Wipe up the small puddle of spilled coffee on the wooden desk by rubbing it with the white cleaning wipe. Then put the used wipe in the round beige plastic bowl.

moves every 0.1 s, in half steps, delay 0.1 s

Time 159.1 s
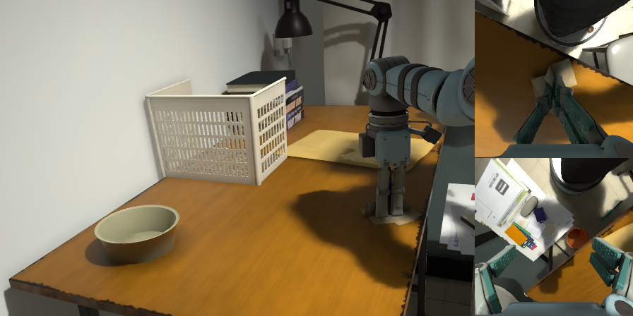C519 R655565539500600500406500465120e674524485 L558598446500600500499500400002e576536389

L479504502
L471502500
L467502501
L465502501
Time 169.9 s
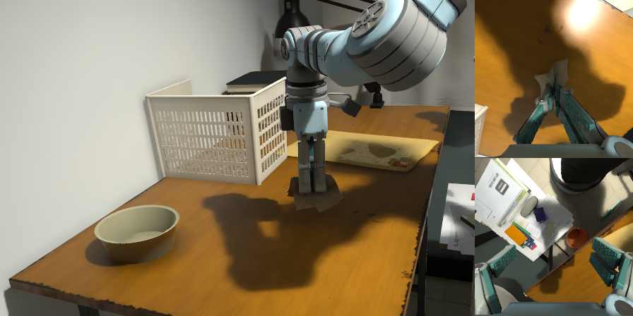C519 R654565539500600500406500465120e674524485 L527583446500600500499500400002e544520388

L577524533
L567532529
L551540521
L534546513
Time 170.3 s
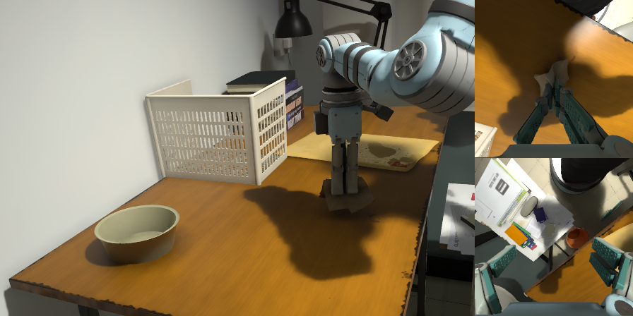C519 R655565539500600500406500465120e674524485 L542589452500600500499500400002e558531394

L519546508
L511538504
L506520501
hold
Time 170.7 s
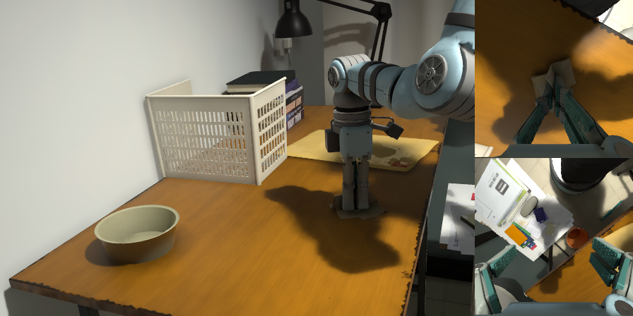C519 R654565539500600500406500465120e674524485 L545597454500600500499500400002e566535398

hold
hold
L500502498
L504502491
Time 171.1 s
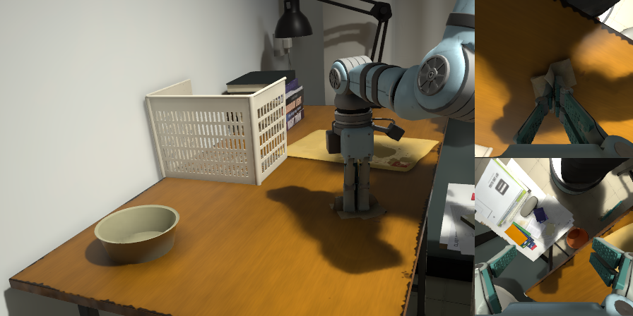C519 R654565539500600500406500465120e674524485 L546598454500600500499500400002e566535398

L508500483
L512500474
L515502470
L517502469
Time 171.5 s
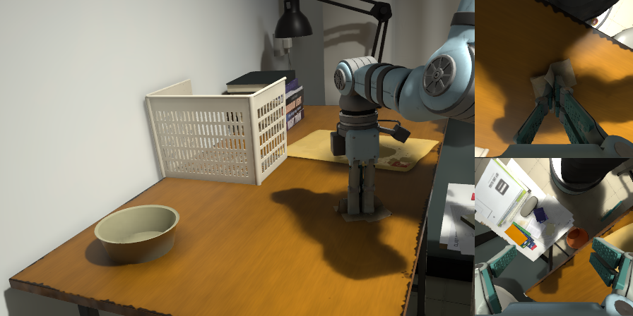C519 R654565539500600500406500465120e674524485 L547598450500600500499500400002e567535394

L519502469
L519502469
L518502471
L513502476
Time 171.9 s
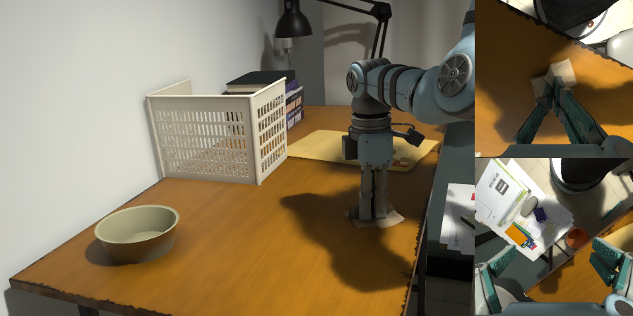C519 R654565539500600500406500465120e674524485 L551598444500600500499500400002e568534387

L510502484
L500502500
L492502517
L485502530
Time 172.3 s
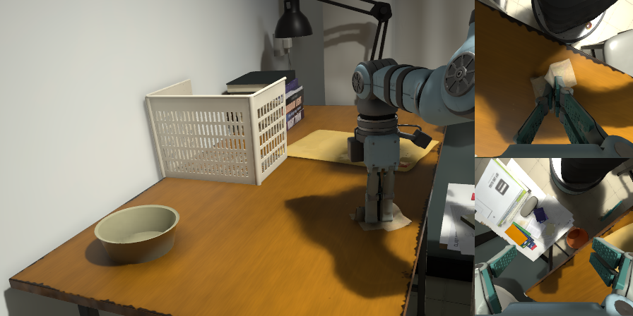C519 R655565539500600500406500465120e674524485 L552598442500600500499500400002e569533384

L485502534
L485500534
L485502534
L483502533
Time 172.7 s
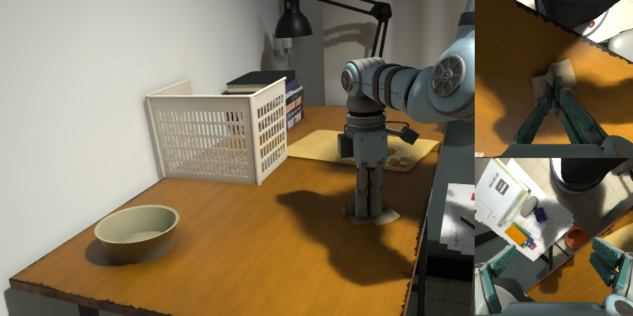C519 R654565539500600500406500465120e674524485 L549598448500600500499500400002e568535391

L483500531
L490500520
L496500509
L506502493
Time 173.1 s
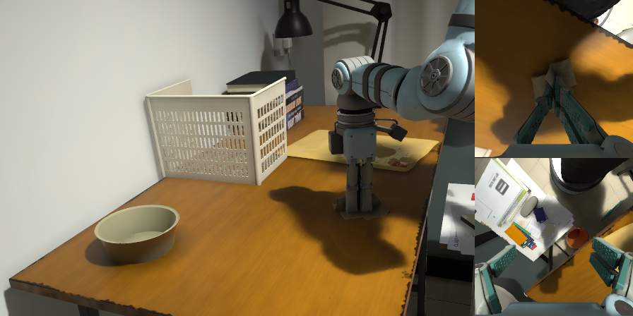C519 R654565539500600500406500465120e674524485 L547598453500600500499500400002e567535397

L512502480
L518500471
L519502469
L519502469
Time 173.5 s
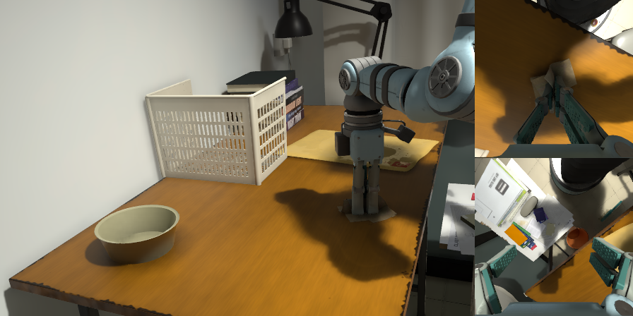C519 R654565539500600500406500465120e674524485 L549598450500600500499500400002e568535393

L517502469
L517502469
L516502471
hold
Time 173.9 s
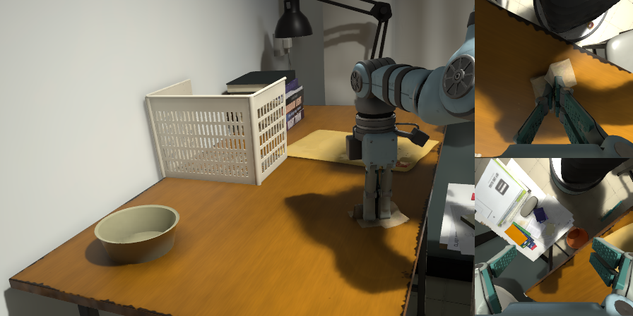C519 R654565539500600500406500465120e674524485 L553598443500600500499500400002e570534386

L502502498
L493502513
L486502526
L485502532
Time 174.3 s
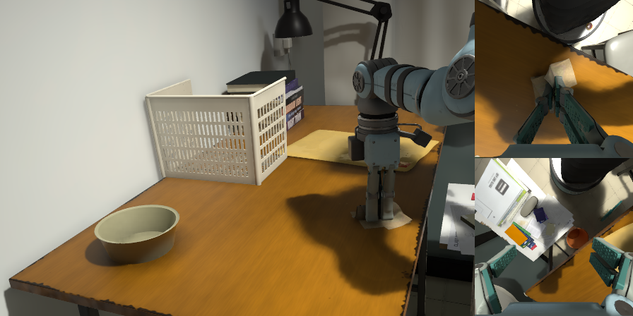C519 R655565539500600500406500465120e674524485 L553598443500600500499500400002e570534386

L485502532
L483500531
L483500533
L485502532
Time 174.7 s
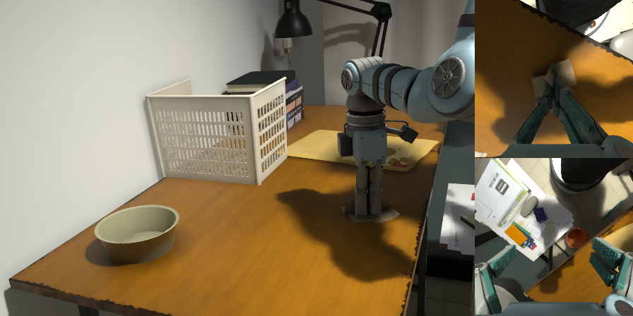C519 R655565539500600500406500465120e674524485 L549598450500600499499499400002e569535393

L488500526
L496500511
L503502495
L510502480
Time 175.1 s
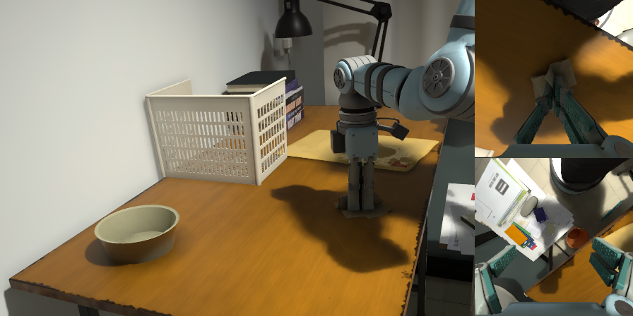C519 R654565539500600500406500465120e674524485 L548598454500600500499500400002e568536398

L516500471
L517500467
L517502467
L517502469
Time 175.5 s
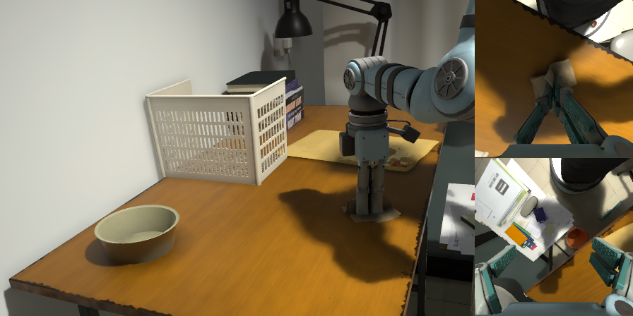C519 R654565539500600500406500465120e674524485 L551598448500600500499500400002e570535392

L518502471
L516502471
L516502475
hold
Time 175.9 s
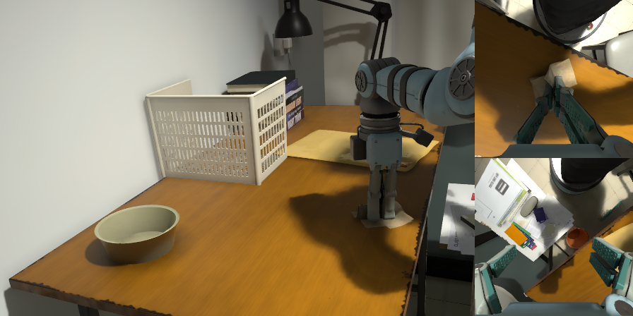C519 R654565539500600500406500465120e674524485 L554598443500600500499500400002e571534386

L503502495
hold
hold
L490476498
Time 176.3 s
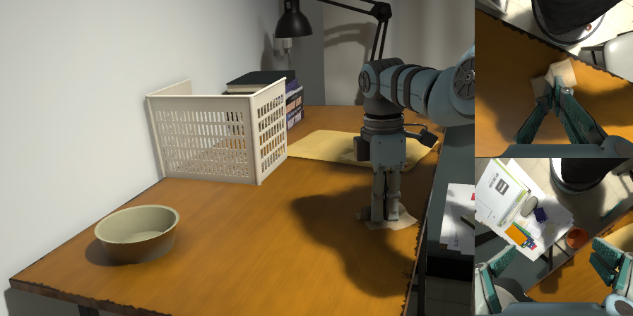C519 R654565539500600500406500465120e674524485 L555598441500600500499500400002e572534384

L476450499
L447440497
L419446495
L403458496
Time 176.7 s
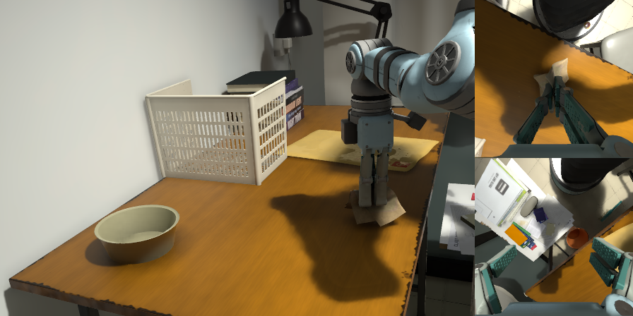C519 R655565539500600500406500465120e674524485 L548588441500600500499500400002e563530382

L401468495
L419478497
L446484497
L474490498
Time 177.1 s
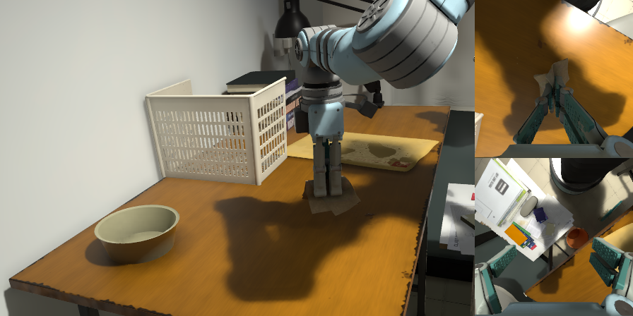C519 R654565539500600500406500465120e674524485 L530582440501600500499500400002e544518382

hold
hold
hold
L525508507
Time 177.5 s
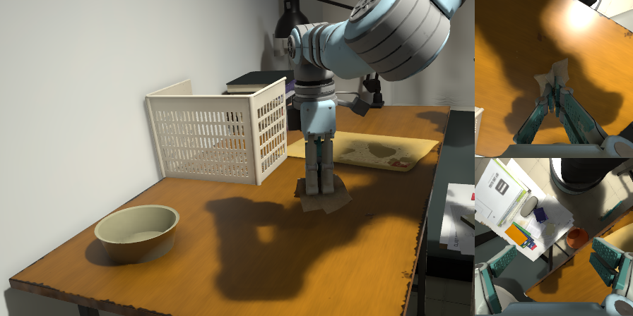C519 R654565539500600500406500465120e674524485 L528581440500600500499500400002e542516382

L550516517
L572526526
L582532530
L572542528
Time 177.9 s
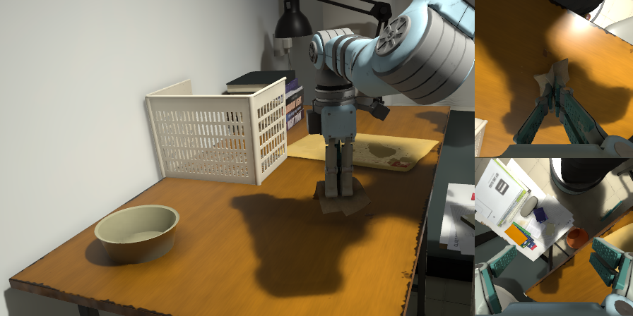C519 R654565539500600500406500465120e674524485 L538586444500600500499500400002e550524385

L551548519
L530552511
L515544505
L506526501
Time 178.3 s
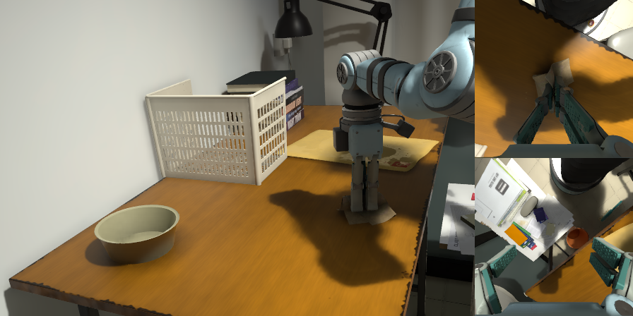C519 R655565539500600500406500465120e674524485 L548596448500600499499499400002e565533390

hold
hold
hold
L500502498
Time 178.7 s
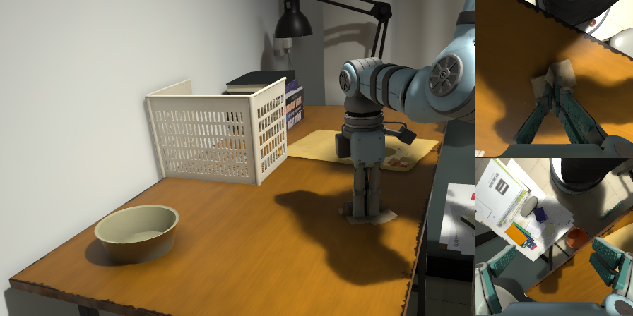C519 R655565539500600500406500465120e674524485 L549598448500600500499500400002e567534391

L504502491
L510502482
L518502483
L522502494
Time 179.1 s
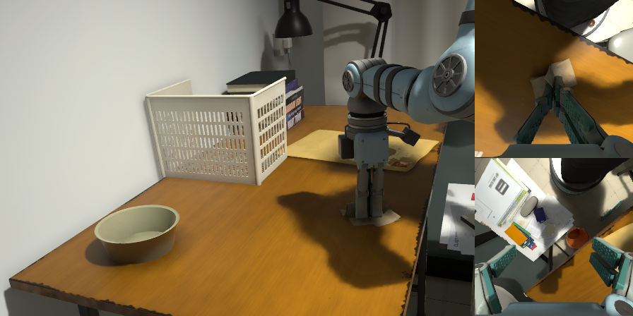C519 R654565539500600500406500465120e674524485 L549598446500600500499500400002e568534389

L519502508
L513502517
L503502523
L493502523
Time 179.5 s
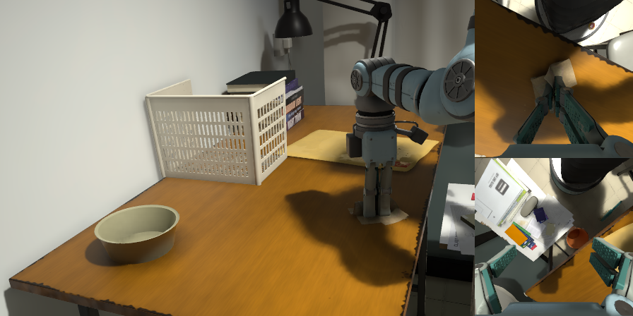C519 R655565539500600500406500465120e674524485 L553598447500600500499500400002e571535390

L483502515
L479502504
L479502491
L483502482
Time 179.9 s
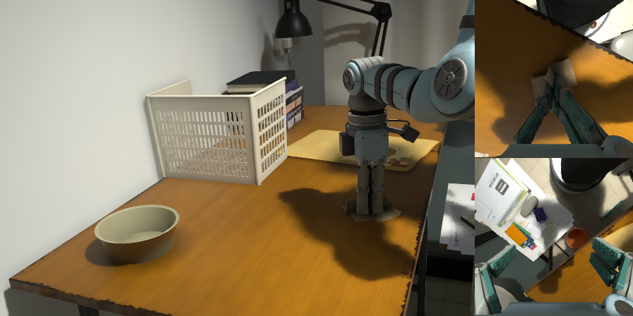C519 R655565539500600500406500465120e674524485 L550598450500600500499500400002e570536393

L495502476
L505502477
L516502483
L520502494
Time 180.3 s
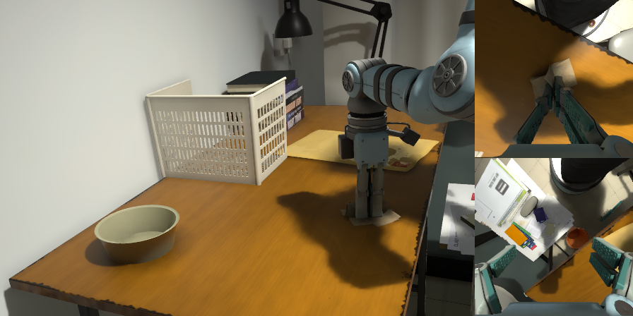C519 R654565539500600500406500465120e674524485 L550598446500600500499500400002e568534389

L519502508
L513502517
L504502521
L494502519
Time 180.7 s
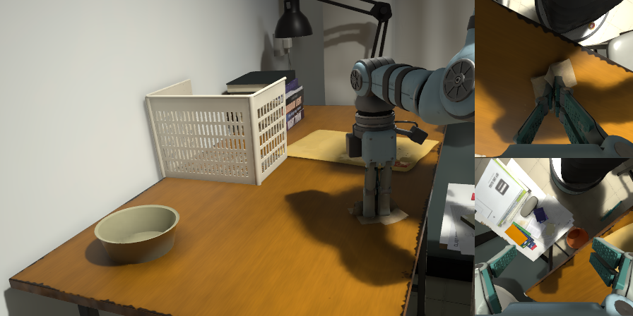C519 R655565539500600500406500465120e674524485 L553598448500600500499500400002e571535390

L485502513
L479502504
L481502492
L485502483
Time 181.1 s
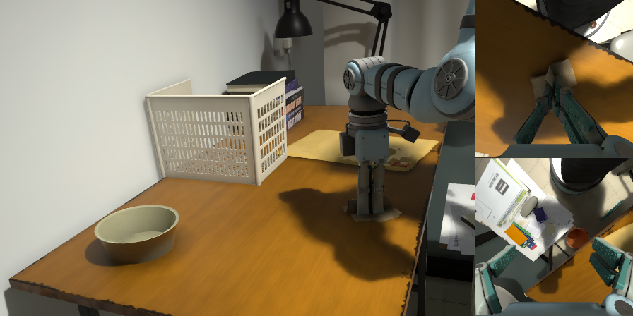C519 R655565539500600500406500465120e674524485 L550598450500600500499500400002e570536393

L496502481
L504502480
L514502484
L517502496
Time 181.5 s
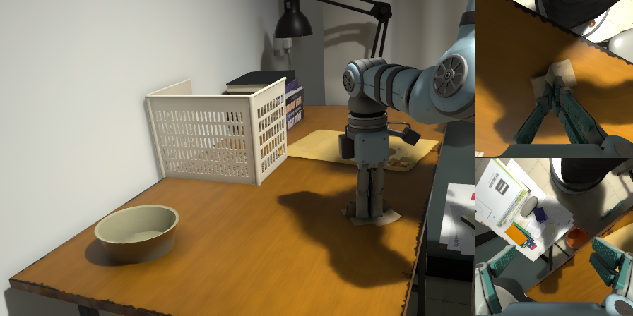C519 R654565539500600500406500465120e674524485 L550598446500600500499500400002e568534389

L515502505
L509502514
L503502517
L494502517
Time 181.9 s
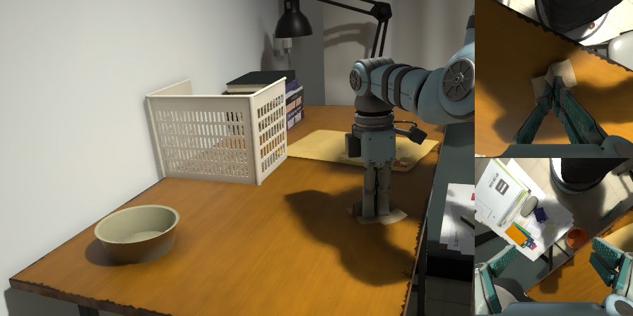C519 R655565539500600500406500465120e674524485 L553598448500600500499500400002e571535390

L487502512
L483502504
L483502494
L487502485
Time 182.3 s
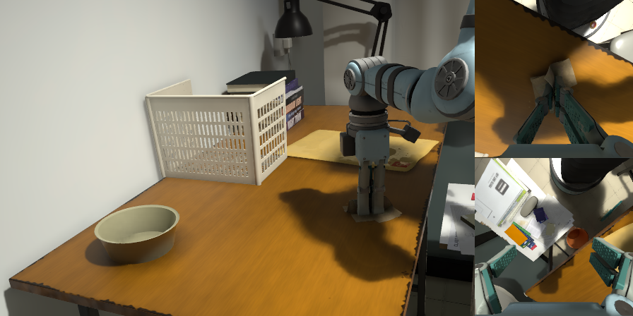C519 R655565539500600500406500465120e674524485 L551598449500600500499500400002e570536393

L496502481
L504502480
L511502488
L513502495
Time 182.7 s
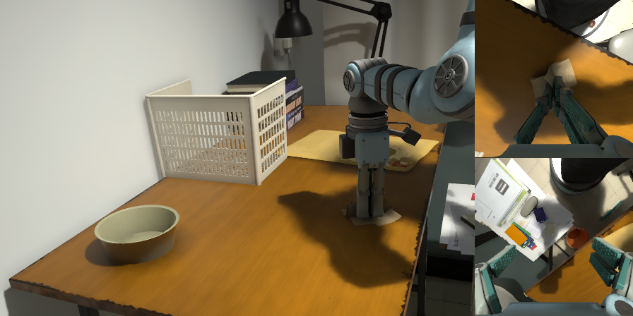C519 R654565539500600500406500465120e674524485 L550598446500600500499500400002e568534389

L511502498
hold
hold
hold
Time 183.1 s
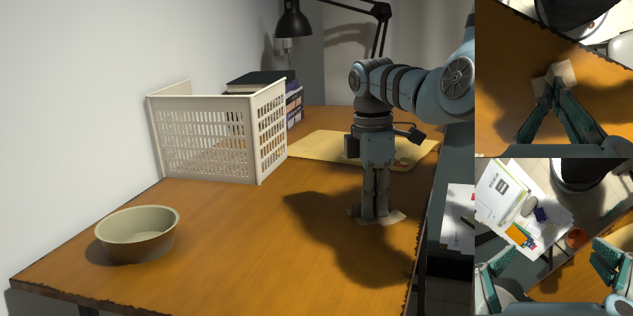C519 R654565539500600500406500465120e674524485 L552598446500600500499500400002e570535389

L490476498
L478452495
L452442494
L428446493
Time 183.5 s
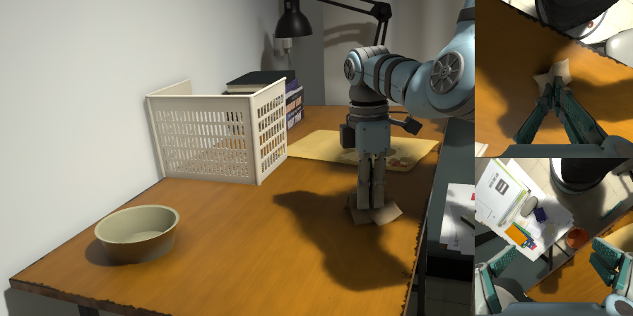C519 R654565539500600500406500465120e674524485 L549592446500600500499500400002e566533388

L412454491
L410466491
L426476492
L450484495
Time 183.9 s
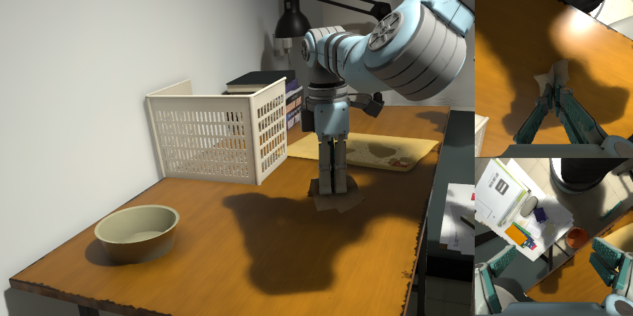C519 R654565539500600500406500465120e674524485 L532583444501600500499500400002e548523386

L476492497
hold
hold
hold
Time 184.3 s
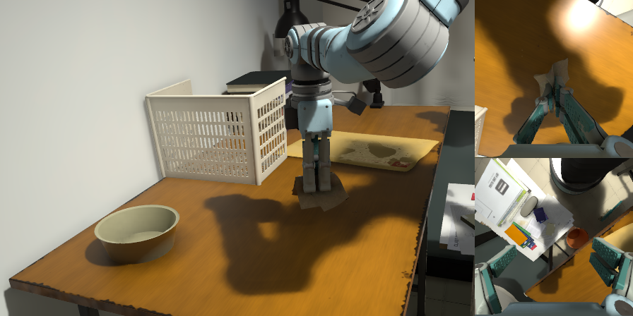C519 R654565539500600500406500465120e674524485 L527582443500600500499500400002e543519386

L478494499503500507500
L452488496503500513500
L426484492504500519500
L408480489505500524500
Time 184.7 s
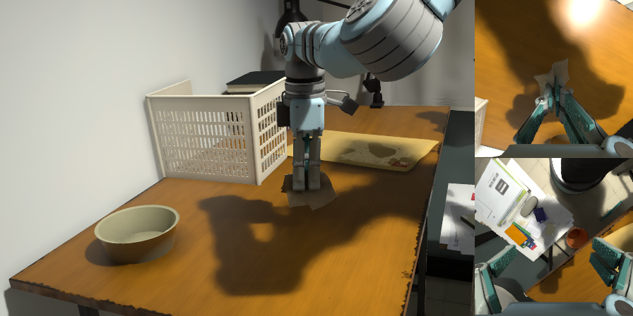C519 R654565539500600500406500465120e674524485 L521580443495600501499501400002e541517385

L398476488506500528500
L396476488506500530500
L396476488506500530500
L394474488508500530500
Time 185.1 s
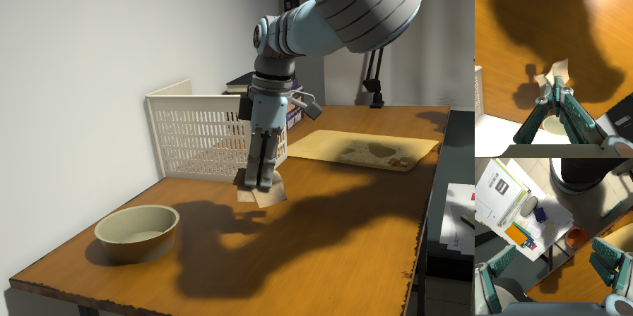C519 R654565539500600500406500465120e674524485 L502576441479598505499505400002e535508383

L394478488508500530500
L392480487505500532500
L394486490505500532500
L396492490505500532500
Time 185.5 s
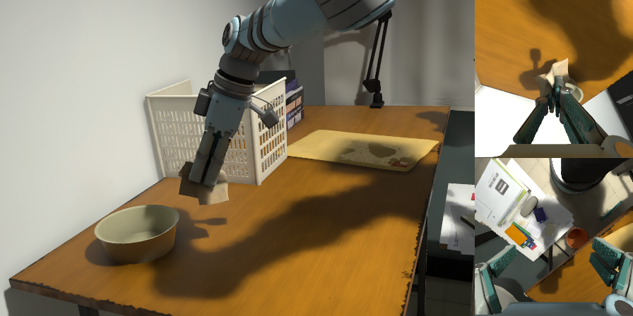C519 R654565539500600500406500465120e674524485 L477571438458590510497509400002e531502383

L398496490508500530500
L408498489506498528500
L426500490505498524500
L450500493503500517500
